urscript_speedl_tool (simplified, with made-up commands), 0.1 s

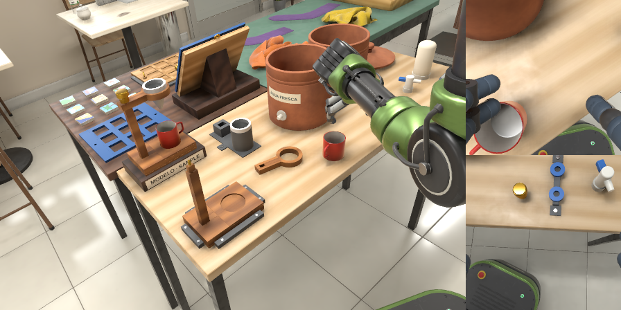R 510 455 838, -36 87 34, 69 0 73, 126, tips 0 -75 146, 12 74 147, -12 74 147. L 239 523 772, 0 87 49, 100 0 1, 75, tips 0 47 145, 12 -45 147, -12 -45 147. Camera 628, -7 63 78, 99 12 0

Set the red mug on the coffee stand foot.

right: speedl(in_tool([0.000, 0.000, 0.000, 0.00, 0.00, 0.00]), a=5)
right: rq_move(0)
right: set_thumb([0.000, 0.000, 0.000])
right: set_index([0.000, 0.000, 0.000])
right: set_middle([0.000, 0.000, 0.000])
left: speedl(in_tool([0.000, 0.000, 0.000, 0.00, 0.00, 0.00]), a=5)
left: rq_move(102)
left: set_thumb([0.000, 0.000, 0.000])
left: set_index([0.000, 0.000, 0.000])
left: set_middle([0.000, 0.000, 0.000])
